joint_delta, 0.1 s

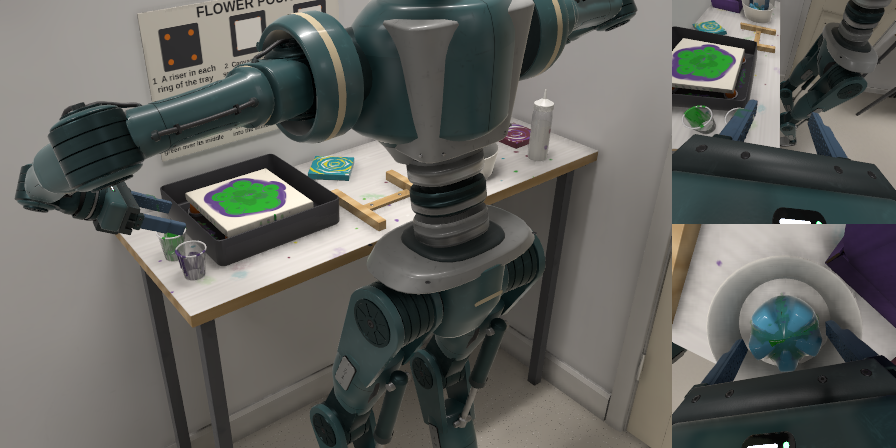R joints 68 84 -103 113 74 -53 -14, 334 -393 47, 8 8 -99, 73 -68 0, 110. L joints 80 105 -109 102 -34 83 -120, 228 383 190, -11 -86 -49, -99 13 -1, 72. Torso joints 460. Base. Camera -763 720 758, 71 -48 -51, -57 -82 -3

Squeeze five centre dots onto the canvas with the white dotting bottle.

R529535534539531441486500
